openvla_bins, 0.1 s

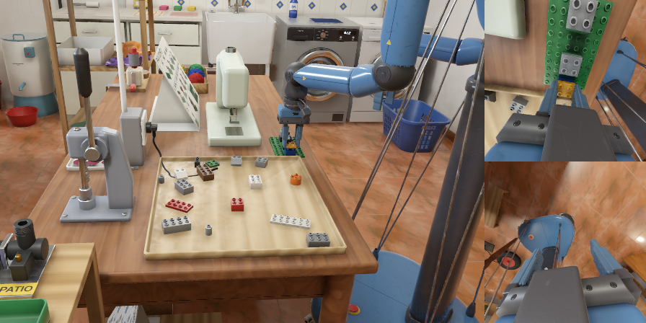R 510 -210 1575, -4 90 43, 65 -31 69, 94. L 157 -60 1406, -4 90 43, 100 0 9, 31. Base. Camera 1353, 4 -90 -43

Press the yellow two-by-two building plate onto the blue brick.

128 128 128 128 128 128 255 128 129 129 128 128 128 53 128 128 128
